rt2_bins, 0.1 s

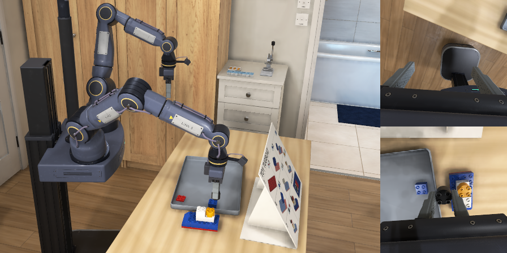R 558 -425 929, 0 0 -100, -20 -98 0, 30. L 375 234 1069, 0 0 -100, 0 -100 0, 110. Camera 413 -1752 1798, 3 91 -42, 100 -2 2

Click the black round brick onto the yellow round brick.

0 123 119 126 127 128 129 255 128 128 128 128 128 128 0
